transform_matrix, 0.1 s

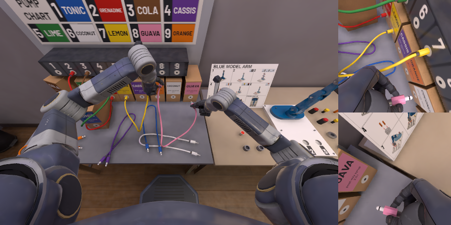R 509 -143 928, 38 68 -62, 24 -73 -65, 4, tips 15 32 124, 16 58 125, 6 45 62, -10 44 55, -22 42 50. L 555 48 1046, 49 -59 -64, -4 -75 66, 6, tips 14 -31 124, 16 -58 126, 6 -45 62, -10 -43 56, -22 -42 51. Base. Head 0 55. Camera 106 0 1447, 57 0 -82, 0 -100 0
right matrix: 0.893 0.236 0.383 0.509 -0.100 -0.726 0.681 -0.143 0.438 -0.646 -0.625 0.928; gripper: 0.004; thumb: 0.015 0.032 0.124; index: 0.016 0.058 0.125; middle: 0.006 0.045 0.062; ring: -0.010 0.044 0.055; little: -0.022 0.042 0.050
left matrix: 0.873 -0.037 0.486 0.555 0.299 -0.747 -0.594 0.048 0.386 0.664 -0.641 1.046; gripper: 0.006; thumb: 0.014 -0.031 0.124; index: 0.016 -0.058 0.126; middle: 0.006 -0.045 0.062; ring: -0.010 -0.043 0.056; little: -0.022 -0.042 0.051
base: 0.000 0.000 0.000
head: 0.000 0.960

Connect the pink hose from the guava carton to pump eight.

right matrix: 0.877 0.123 0.465 0.545 -0.246 -0.716 0.654 -0.149 0.413 -0.688 -0.597 0.895; gripper: 0.000; thumb: 0.020 0.064 0.110; index: 0.023 0.028 0.109; little: -0.022 0.043 0.050
left matrix: 0.829 0.065 0.555 0.593 0.427 -0.716 -0.553 0.045 0.362 0.695 -0.621 1.039; gripper: 0.000; thumb: 0.016 -0.049 0.118; index: 0.019 -0.039 0.118
head: 0.001 0.958
